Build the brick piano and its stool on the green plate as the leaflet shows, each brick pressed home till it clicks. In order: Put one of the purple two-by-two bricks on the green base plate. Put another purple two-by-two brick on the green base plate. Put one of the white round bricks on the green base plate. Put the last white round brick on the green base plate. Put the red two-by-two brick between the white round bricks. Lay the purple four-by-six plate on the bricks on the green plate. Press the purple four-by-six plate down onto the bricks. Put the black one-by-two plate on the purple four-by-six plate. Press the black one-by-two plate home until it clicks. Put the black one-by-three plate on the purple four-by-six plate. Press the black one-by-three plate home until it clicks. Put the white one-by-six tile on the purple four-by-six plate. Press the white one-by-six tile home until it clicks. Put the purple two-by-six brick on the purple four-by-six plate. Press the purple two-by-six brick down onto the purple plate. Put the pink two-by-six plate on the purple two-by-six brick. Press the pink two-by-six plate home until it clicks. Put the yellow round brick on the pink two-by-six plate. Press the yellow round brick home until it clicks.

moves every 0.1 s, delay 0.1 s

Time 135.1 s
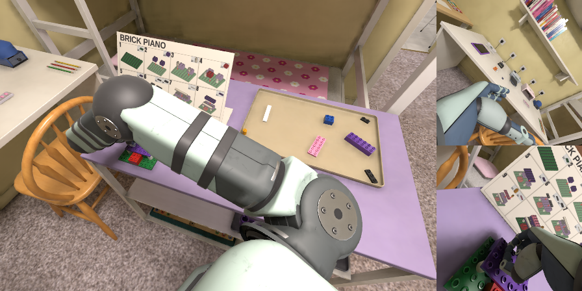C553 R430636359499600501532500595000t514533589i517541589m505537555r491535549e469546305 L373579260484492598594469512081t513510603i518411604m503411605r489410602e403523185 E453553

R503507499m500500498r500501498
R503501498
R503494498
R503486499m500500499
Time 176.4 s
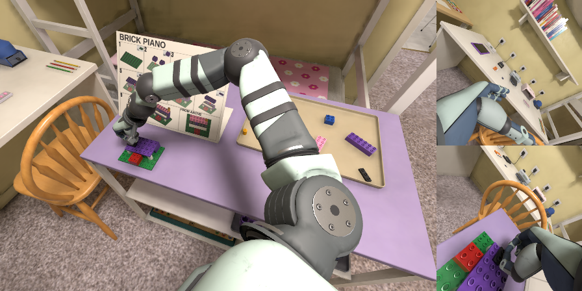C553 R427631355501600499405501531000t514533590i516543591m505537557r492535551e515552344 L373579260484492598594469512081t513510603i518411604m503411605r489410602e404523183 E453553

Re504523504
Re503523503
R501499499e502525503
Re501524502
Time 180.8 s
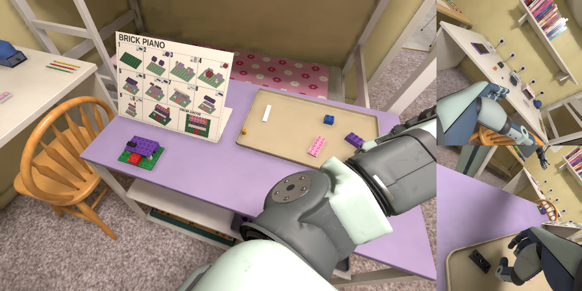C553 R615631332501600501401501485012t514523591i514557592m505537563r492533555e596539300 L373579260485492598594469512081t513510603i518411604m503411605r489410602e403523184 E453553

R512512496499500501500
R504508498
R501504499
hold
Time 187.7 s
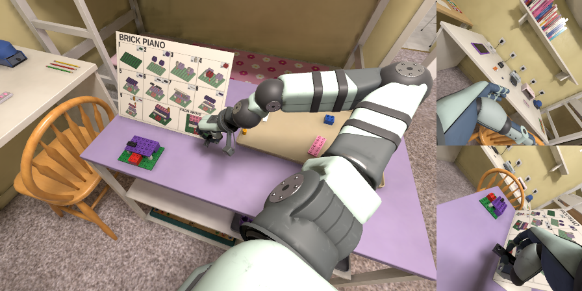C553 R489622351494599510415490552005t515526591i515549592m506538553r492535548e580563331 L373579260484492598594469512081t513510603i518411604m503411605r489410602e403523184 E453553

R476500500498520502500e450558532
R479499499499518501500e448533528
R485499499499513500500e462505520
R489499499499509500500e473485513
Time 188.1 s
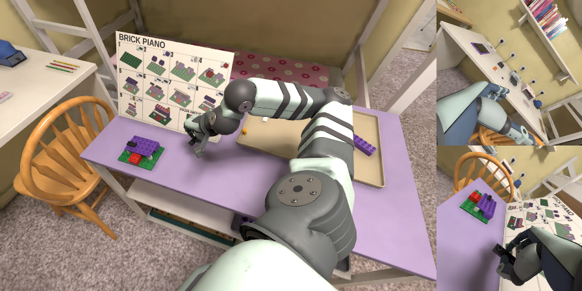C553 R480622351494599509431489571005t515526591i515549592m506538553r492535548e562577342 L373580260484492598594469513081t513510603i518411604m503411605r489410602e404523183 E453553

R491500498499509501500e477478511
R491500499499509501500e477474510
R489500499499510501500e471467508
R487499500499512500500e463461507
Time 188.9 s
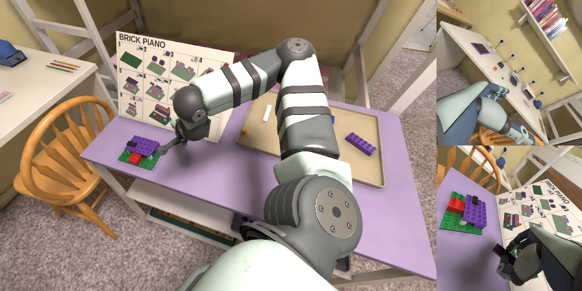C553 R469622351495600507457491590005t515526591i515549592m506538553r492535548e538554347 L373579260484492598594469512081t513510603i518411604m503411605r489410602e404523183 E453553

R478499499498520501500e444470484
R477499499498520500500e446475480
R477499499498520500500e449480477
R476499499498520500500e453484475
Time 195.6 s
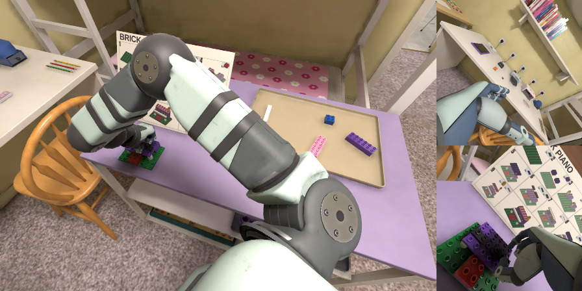C553 R441631351500600500531500595013t514522591i514557592m506536561r492534555e480538316 L373579260484492598594469512081t513510603i518411604m503411605r489410602e404523183 E453553

Rr500500501
hold
R501499500500497500500t500502500i500498500
R501500500500479500500t501505500i501495500
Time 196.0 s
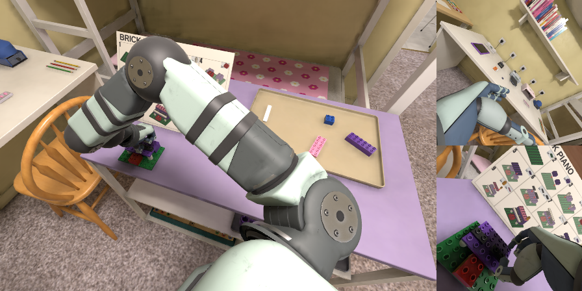C553 R441631351500600500531500595012t514522591i514557592m506537562r492534555e480538316 L373579260484492598594469512081t513510603i518411604m503411605r489410602e404524183 E453553

R501500500500458500500i501495500
R502499500500447500500i501495500
R502499500500446500500i501495500
R501500500500446500500i500495500
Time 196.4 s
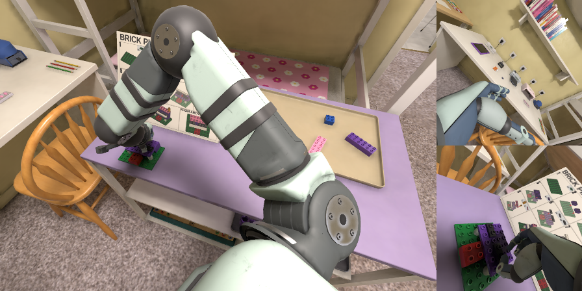C553 R441631351501600500472500596005t515527591i515551592m506537562r492534556e489531321 L373579260485492598594469512081t513510603i518411604m503411605r489410602e404524183 E453553

R501501499499446500500t499502500i500495500
R501500499499446500500i500495500
R501499500500449501500t500504499i501495499
R500499501500466501500t500504499
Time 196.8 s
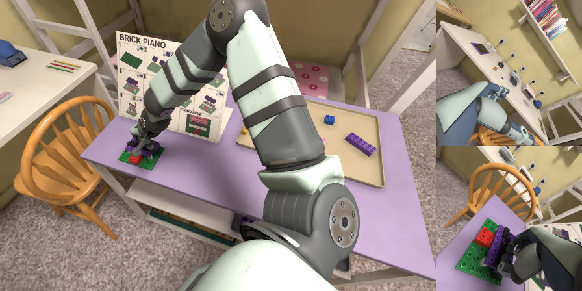C553 R441631350501600500409501542000t514529591i516545592m506537562r492534556e511530334 L373579260485492598594469512081t513510603i518411604m503411605r489410602e403523183 E453553

R499500501t500505499
Rt500504500i500499500
R499500500499500500500t500504500
Rt500504500
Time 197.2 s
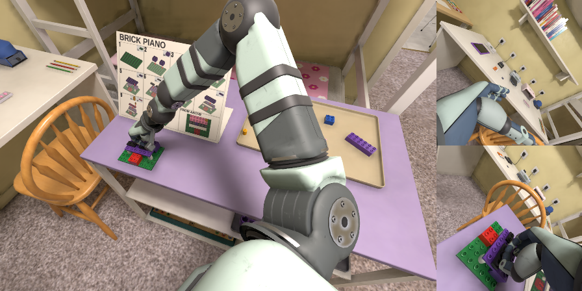C553 R440631351500600500405500531000t514533591i516543592m506537562r492534556e513531335 L373580260484492598594469512081t513510603i518411604m503411605r489410602e404524183 E453553

Rt500501499i500497499r500500499
Rt501502498i501496498m500500498r500500498
Rm500500497r500500497
R501499499
Rm500500498r500500498
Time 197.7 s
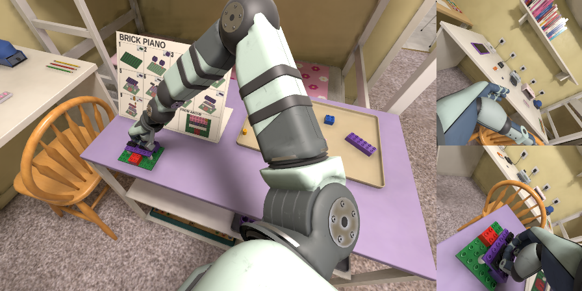C553 R440631351500600499405501531000t515534590i517542592m506537560r492534553e513531335 L373579260484492598594469512081t513510603i518411604m503411605r489410602e404524183 E453553

Rm500500498r500501498
hold
hold
R501502500
R501505500
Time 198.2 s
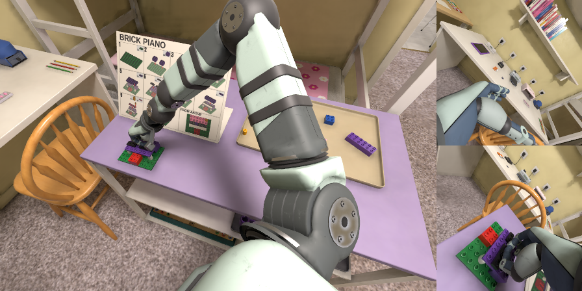C553 R440631351500600499405501531000t515534590i517542592m506537557r492535551e513531335 L373579260484492598594469512081t513510603i518411604m503411605r489410602e404524183 E453553

R501509500t500502499i500498498
R501511500e497510505
R502512500e497511505
R502513500t501504498i501496498e496510504
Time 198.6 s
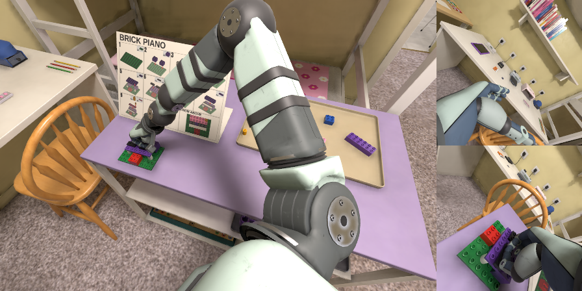C553 R439634351500600500405500531000t514533589i517542590m506537557r492535551e512534337 L373579260484492598594469512081t513510603i518411604m503411605r489410602e403524184 E453553

R502512500t501506498i501495498m500500498r500500498
R502511500t501507498i500494498
R502506500t501507499m500500497
R502501500i499496499r500501498
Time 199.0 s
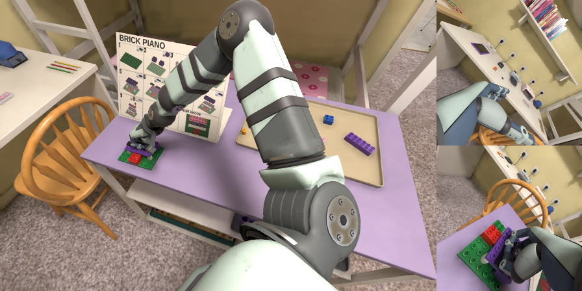C553 R439634352500600500405500531000t514533588i519540589m506537555r492535549e511534337 L373580260484492598594469512081t513510603i518411604m503411605r489410602e403524184 E453553

R503493500i498497500m500501498
R502487500i498497499
R501487499i500495497m500501499r500501499
Rt502507497
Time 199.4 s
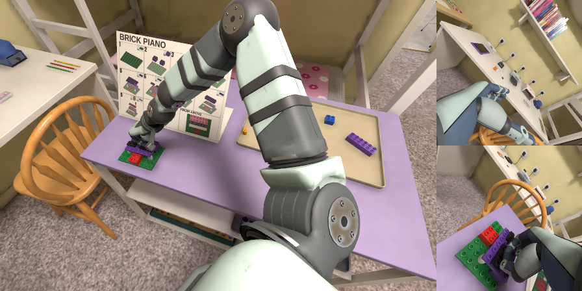C553 R440631351500600499405501531000t513533590i516541591m506538553r492536548e513531335 L373580260484492598594469512081t513510603i518411604m503411605r489410602e404523183 E453553

hold
R501500500
hold
hold
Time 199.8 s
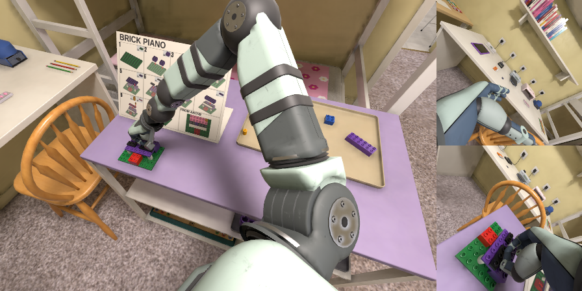C553 R440630351501600499405501531000t513534590i516541591m506538553r492536547e513531335 L373580260484492598594469512081t513510603i518411604m503411605r489410602e404524183 E453553

Rt502503499i501498499m500500499r500500499
Rt502502499i501499499m500499501r500499501
Rm500499502r500499502
Rm500499503r500499503
Rm500500503
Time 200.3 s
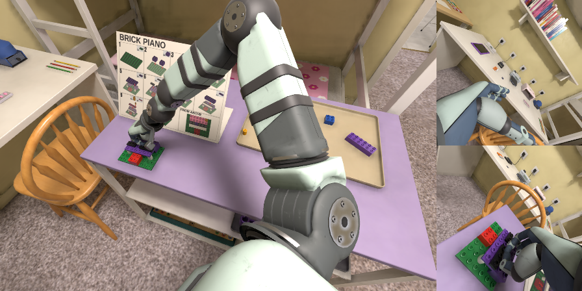C553 R440630351501600499405501531000t514533591i517542592m506537554r492536548e513531335 L373579260484492598594469512081t513510603i518411604m503411605r489410602e403524183 E453553

Rr500499502
R501500500i500499499
R500504501
R499509502
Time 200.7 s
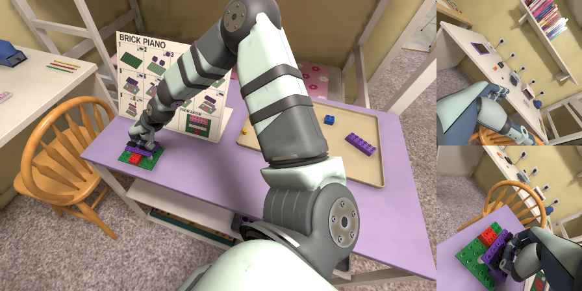C553 R440631351501600499405501531000t514534590i517543591m506537557r492534551e513532335 L373579260484492598594469512081t513510603i518411604m503411605r489410602e403524183 E453553

R500510501501500500500
R500509500
R501508499
R501510500t501504498i500497498
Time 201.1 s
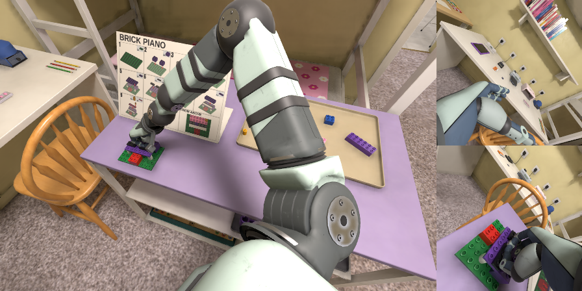C553 R439634352500600500405500531000t514534590i517542591m506537557r492534551e512533336 L373579260484492598594469512081t513510603i518411604m503411605r489410602e403524183 E453553

R501510500t501506497i500495497m500500499r500501499
R502509500i500495498m500500498r500501498
R502505500
R502500500t502508499i501495499m500500498r500501498
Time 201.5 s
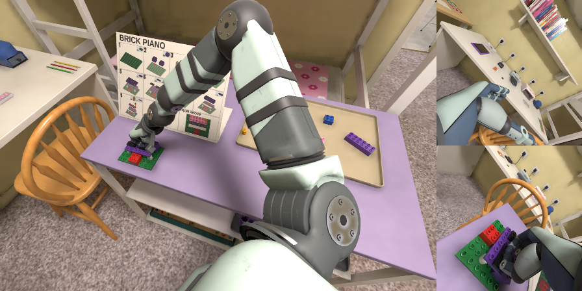C553 R439634352500600500405500531000t514533589i516542589m506537555r492535549e511534337 L373580260484492598594469512081t513510603i518411604m503411605r489410602e403524184 E453553

R502494500m500500498r500501498
R502488499m500501498
R502489499i500494497
R502494499
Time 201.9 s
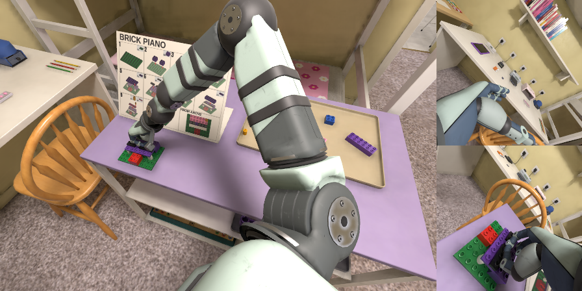C553 R440631351501600500405500531000t514535590i518542591m506538553r492536547e513531335 L373579260484492598594469512081t513510603i518411604m503411605r489410602e404523183 E453553

Ri500494496
hold
hold
hold
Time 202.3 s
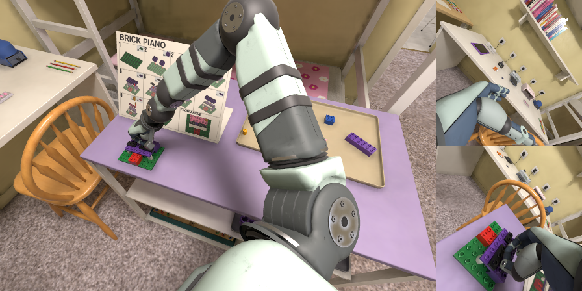C553 R440631352501600500405501531000t513535591i516542592m506538553r492536547e513531335 L373580260484492598594469512081t513510603i518411604m503411605r489410602e404524183 E453553

Rt502502499i501498499r500500499
R500500499m500499501r500499501
Rt501501498m500499503r500499502
Ri500499498r500499503
Rm500500503
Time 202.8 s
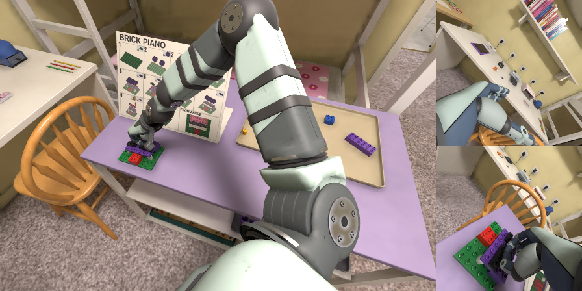C553 R439631351501600500405501531000t514534591i517542592m506537554r492536548e512531335 L373579260484492598594469512081t513510603i518411604m503411605r489410602e403524183 E453553

Rt501502499r500499502
hold
Rr500500501
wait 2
Re495498497
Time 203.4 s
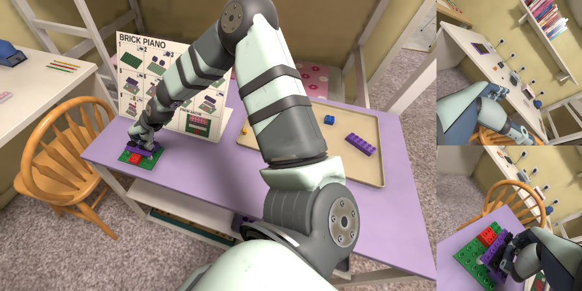C553 R439631351501600500405501531000t514534590i517543591m506537557r492535551e512531335 L373580260484492598594469512081t513510603i518411604m503411605r489410602e403524183 E453553

Re484491488
Re475487480
Re471488477
Re470491476
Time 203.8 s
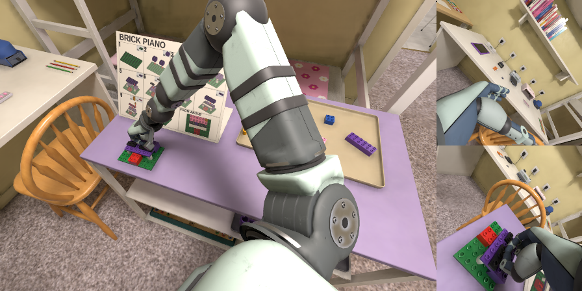C553 R439631351501600500405501531000t514534590i517543591m506537557r492535551e504526328 L373579260484492598594469512081t513510603i518411604m503411605r489410602e404523183 E453553

Re468494475
Re468498474
Re469502475
Rt501501499e469506475
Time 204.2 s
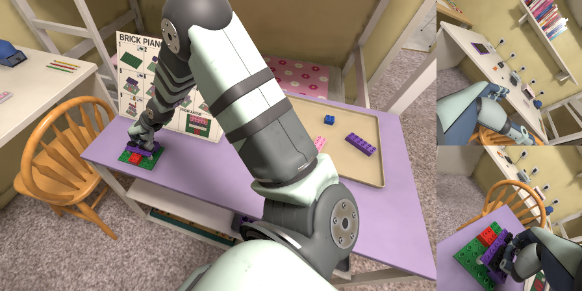C553 R440631351501600500405501531000t514534590i517543591m506537557r492535551e495525320 L373579260484492598594469512081t513510603i518411604m503411605r489410602e404523183 E453553

R501499500e471509476
R501491500501500501500t501499500i500502500m500499501r500500501e482503480
R501480500501501502500t500493501i499509501m499499504r500499503e497492486
R503466499503501505500t500489501i499514501m499500505r500499504
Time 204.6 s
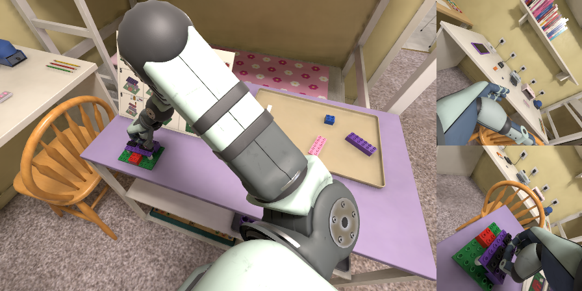C553 R440627351500600501405499532000t514532590i516545591m506536558r492535552e484525308 L373579260484492598594469512081t513510603i518411604m503411605r489410602e404523183 E453553

R504455499506500508500t500489502i498512501r500499504
R505448499508500509500t500493500
R505445499508500509500m500500501r500500501
R506445499507500508500
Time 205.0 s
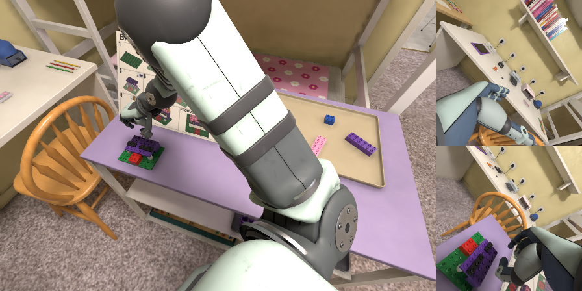C553 R440606352488599511406485531013t514522591i515557592m505537562r492534556e492512300 L373579260484492598594469512081t513510603i518411604m503411605r489410602e404523183 E453553

R507444500506500508500
R513447501506500507500t500501500i500499500
R522450503506500506500
R535465506506500504500
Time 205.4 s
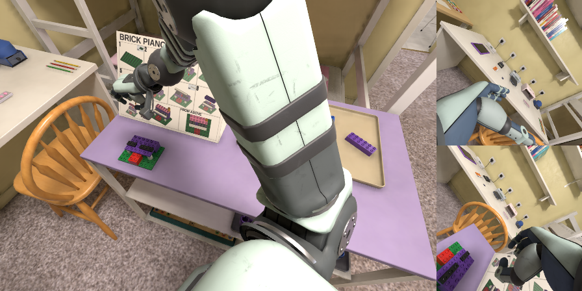C553 R445584353478595520408472529013t514522590i514557592m505537562r492534556e504502291 L373579260484492598594469512081t513510603i518411604m503411605r489410602e404523184 E453553

R548483509507501503500e527489498
R554497511506501501500e517495503
R555501512506501500500e506499505
R555501512506501498500e499502508
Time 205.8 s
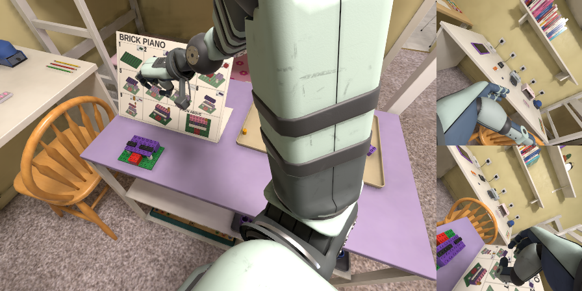C553 R465579357476592530410467528012t514522590i515556592m505537562r492534556e512499291 L373579260485492598594469512081t513510603i518411604m503411605r489410602e403523184 E453553

R555501513506502497500e497503512
R554501515505502496500e501504517
R554501517504502495500e504505521
R554500520504502495500e511504522
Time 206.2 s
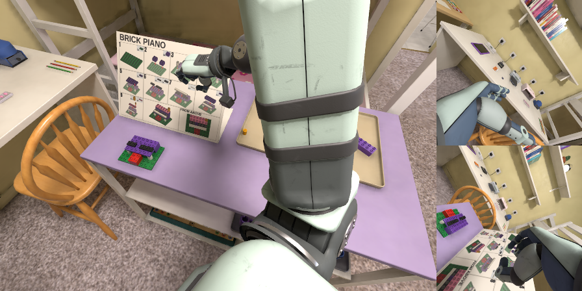C553 R488580364482591538409470527012t514522590i515556592m505537562r492534556e513501297 L373580260484492598594469512081t513510603i518411604m503411605r489410602e403523184 E453553

R552500522504502494500e519503520
R550500524503502494500e524503520
R550500526502502494500
R548500529500502494500
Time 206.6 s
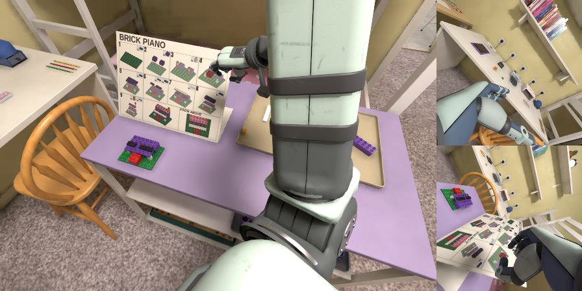C553 R510579374490590542407476528012t514522590i515556592m505537562r492534556e522502306 L373579260485492598594469512081t513510603i518411604m503411605r489410602e403523184 E453553

R547500531499502494500
R545500532499502494500
R545500534499502495500
R544500535497502496500
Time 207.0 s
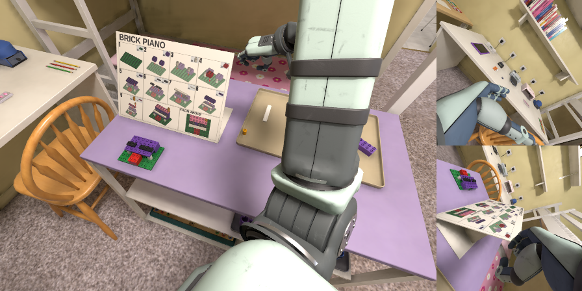C553 R529580388499591541406485531012t514522590i515556592m505537562r492534556e534506315 L373579260485492598594469512081t513510603i518411604m503411605r489410602e403523184 E453553

R543500536496501496500
R541505535495501497500
R539512534495501498500
R530528526493501499500
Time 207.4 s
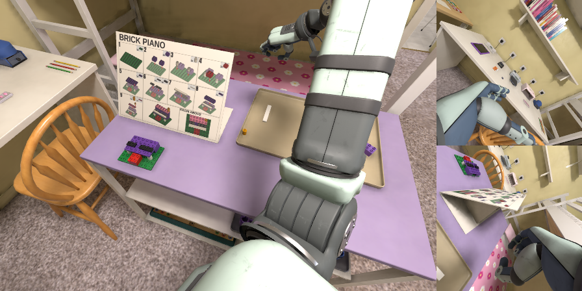C553 R546582403503594533406491533012t514522590i515556592m505537562r492534556e550518325 L373579260485492598594469512081t513510603i518411604m503411605r489410602e403523184 E453553

R518543516492501500500
R509551508491501500500
R504553504490500501500
R502554503489500502500
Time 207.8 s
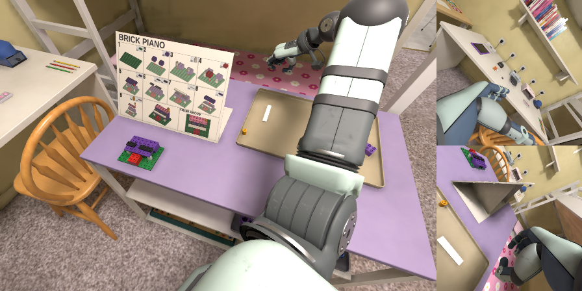C553 R552603408503598520406496535012t514522590i515556592m505537562r492534556e558534335 L373579260485492598594469512081t513510603i518411604m503411605r489410602e403523183 E453553

R502555502489500502500
R501551501489500502500
R500543501490500501500
R501532500493501501500
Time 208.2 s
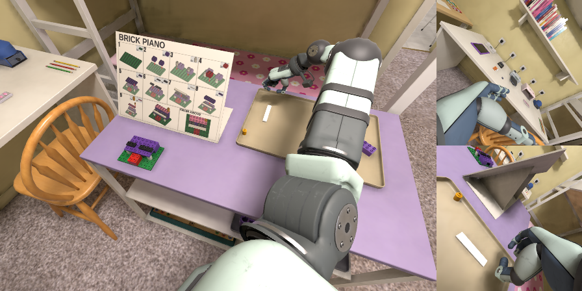C553 R552625408501600503406499535012t514522590i515556592m505537562r492534556e564555339 L373579260485492599594469512081t513510603i518411604m503411605r489410602e403523183 E453553

R501522499497501501500
R500513499
R500508499
hold
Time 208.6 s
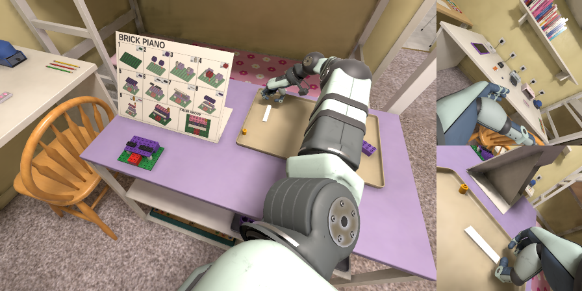C553 R552632408500600500407500536012t514522590i515556592m505537562r492534556e566561340 L373579260484492598594469512081t513510603i518411604m503411605r489410602e403523183 E453553

hold
hold
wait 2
R498498498
hold
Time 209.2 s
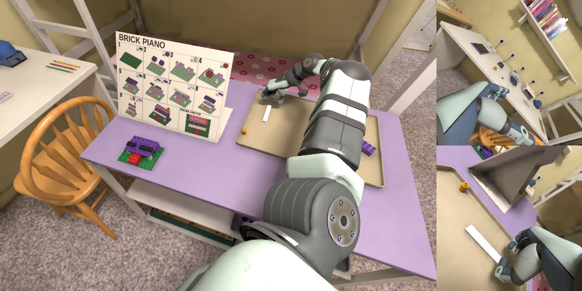C553 R552633408500600500407500536012t514522590i515556592m505537562r492534556e566561340 L373579260484492598594469512081t513510603i518411604m503411605r489410602e403523183 E453553

hold
hold
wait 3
R496503489500499500500
R493507479
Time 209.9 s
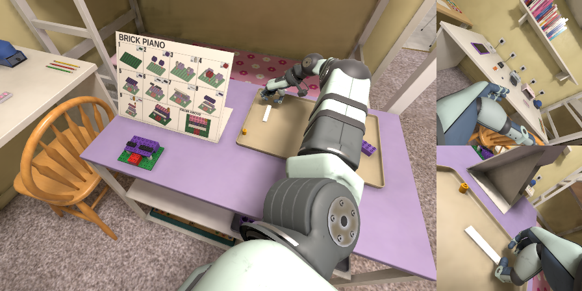C553 R551633407500600500406500535012t514522590i515556592m505537562r492534556e565559340 L373579260484492598594469512081t513510603i518411604m503411605r489410602e403523183 E453553

R491508474500499500500
R492508476500499500500
R496510484
R499511493
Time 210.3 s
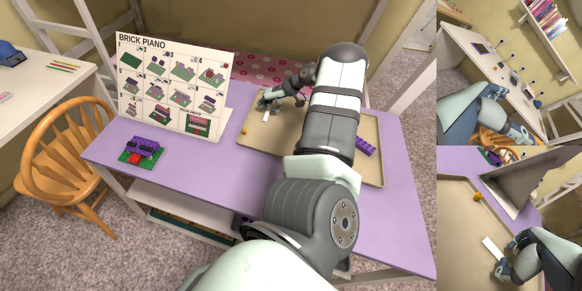C553 R549637399500600500406500534012t514522590i515556592m505537562r492534556e560553341 L373579260484492598594469512081t513510603i518411604m503411605r489410602e403523183 E453553

R501511498
R500508500
R500505499
hold
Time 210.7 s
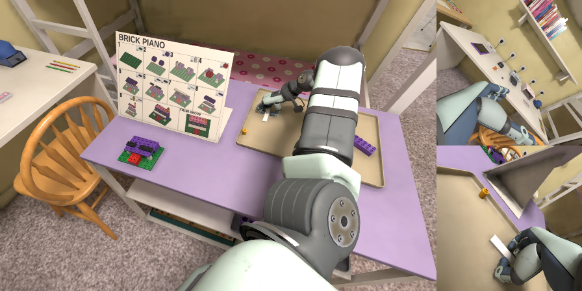C553 R548641398500600500406500534012t514522590i515556592m505537562r492534556e560555341 L373579260484492598594469512081t513510603i518411604m503411605r489410602e403523183 E453553

hold
R500499499
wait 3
Rt500501500i500498500
Rt500504500i500495500
Ri500495500
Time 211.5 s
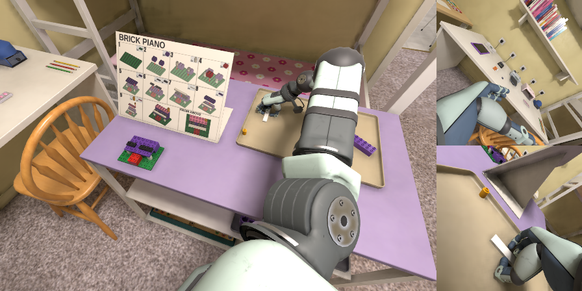C553 R549642398500600500406500534010t514523590i515555592m505537562r492534556e560555342 L373579260484492598594469512081t513510603i518411604m503411605r489410602e403523183 E453553

Rt500504500i500495500
Ri501494500
Rt500502500i500496500
Rt500499499i500498498
Rt501502498i501496497m500500497r500500498
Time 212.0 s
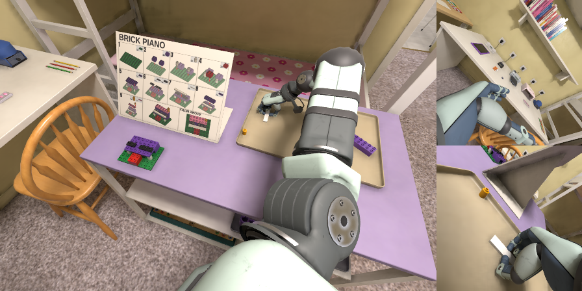C553 R549642398499600500406499534005t514526591i515550593m505537562r492534556e560555342 L373579260484492598594469512081t513510603i518411604m503411605r489410602e403523183 E453553

Ri501497497
Rt501504499i501496499r500500497
Rm500500497
Rr500500498
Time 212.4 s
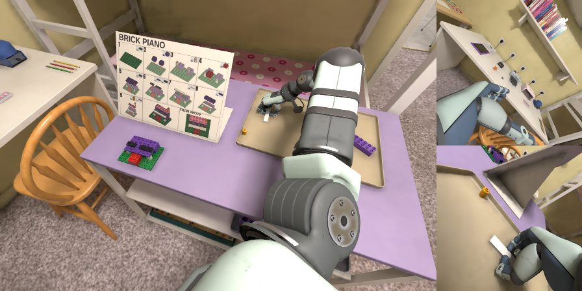C553 R549642398500600500406500534005t515526590i516550592m505537559r492534553e560555342 L373579260484492598594469512081t513510603i518411604m503411605r489410602e403523183 E453553

Ri500496498m500500497r500500498
Rm500500497r500500498
Re506497497
Rm500501498r500501498e511494494
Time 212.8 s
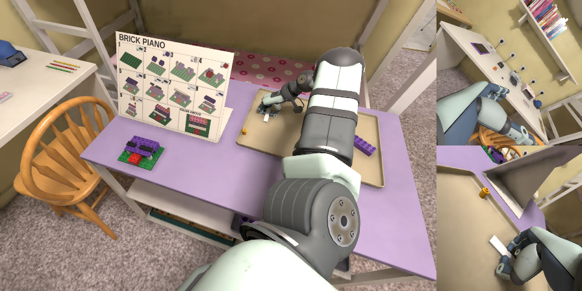C553 R549642398500600500406500534005t515526590i515550592m505537556r492534551e560555342 L373579260484492598594469512081t513510603i518411604m503411605r489410602e403523183 E453553

R499500498e513493492
Re513495493
Re513497493
Rr500501499e513498493
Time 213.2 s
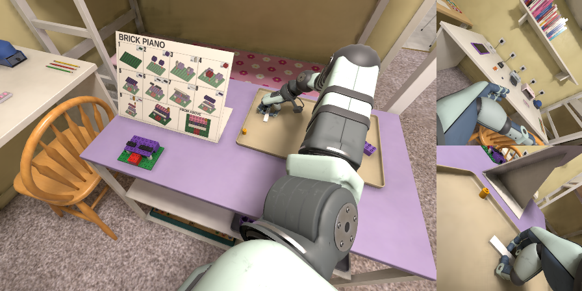C553 R549641398500600500406499534006t515526590i515550592m505538554r492535549e567552338 L373579260484492598594469512081t513510603i518411604m503411605r489410602e403523184 E453553

R499500499e513500493
R499499499500499500500e509500494
R499496498
R499490500
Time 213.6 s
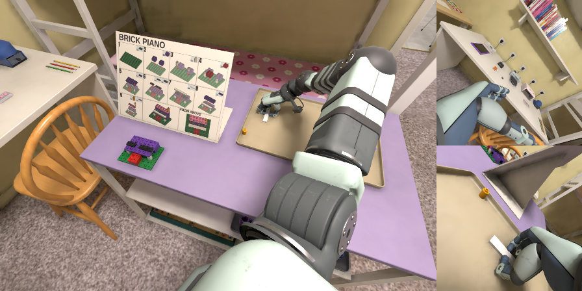C553 R548641398500600500406500534006t515525590i515549592m505538554r492536548e571552336 L373579260484492598594469512081t513510603i518411604m503411605r489410602e403523184 E453553

R496481503
R492472507
R488461511500501499500
R485453515500503497500
